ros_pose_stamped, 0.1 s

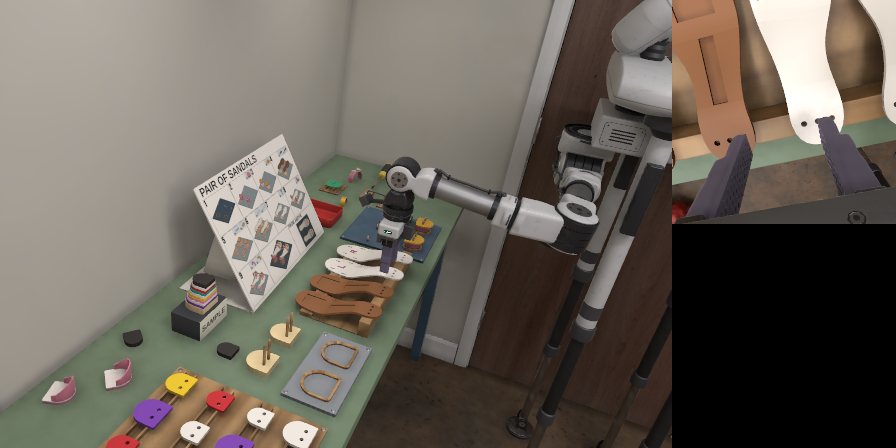R 608 399 91, -1 -1 -100, 0 -100 1, 52. Base. Camera 373 1486 761, 29 -83 -47, -92 -38 11
pose: {position: {x: 0.6077, y: 0.3991, z: 0.0911}, orientation: {x: 1.000, y: -0.002, z: -0.004, w: 0.004}}
gripper: {position: 0.0523}
base: {forward: 0.0000, left: 0.0000, turn_left: 0.000}

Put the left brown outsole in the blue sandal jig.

pose: {position: {x: 0.6072, y: 0.4499, z: 0.0889}, orientation: {x: 1.000, y: -0.002, z: -0.003, w: 0.001}}
